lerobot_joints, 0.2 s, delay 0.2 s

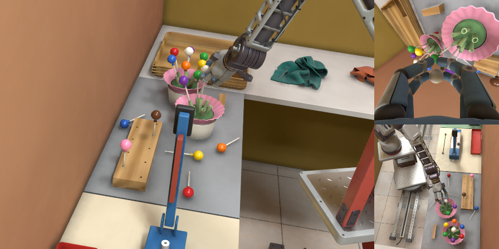R joints -34 40 118 -139 31 16, 778 301 239, 75 11 -65, -60 50 -62, 3, tips 18 -11 144, 18 7 142, -18 20 146, -18 -22 147. Torso joints 554. Base. Camera -430 751 896, 79 -26 -56, -23 -97 11
{"j1.pos": -34.4, "j2.pos": 40.0, "j3.pos": 117.5, "j4.pos": -138.8, "j5.pos": 30.8, "j6.pos": 16.4, "grip.pos": 2, "thumb_x.pos": 18.3, "thumb_y.pos": -11.4, "thumb_z.pos": 143.7, "index_x.pos": 18.4, "index_y.pos": 7.4, "index_z.pos": 142.1, "middle_x.pos": -18.4, "middle_y.pos": 19.6, "middle_z.pos": 146.3, "ring_x.pos": -18.4, "ring_y.pos": -22.2, "ring_z.pos": 146.6, "t1.pos": 553.6, "forward.pos": 0.0, "left.pos": 0.0, "turn_left.pos": 0.0}

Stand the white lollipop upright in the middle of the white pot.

{"j1.pos": -34.4, "j2.pos": 41.4, "j3.pos": 117.4, "j4.pos": -140.2, "j5.pos": 31.7, "j6.pos": 18.0, "grip.pos": 2, "thumb_x.pos": 18.3, "thumb_y.pos": -10.8, "thumb_z.pos": 143.5, "index_x.pos": 18.4, "index_y.pos": 6.8, "index_z.pos": 142.4, "middle_x.pos": -18.4, "middle_y.pos": 7.0, "middle_z.pos": 142.5, "ring_x.pos": -18.4, "ring_y.pos": -9.1, "ring_z.pos": 142.8, "t1.pos": 553.6, "forward.pos": 0.2, "left.pos": -0.1, "turn_left.pos": 0.0}
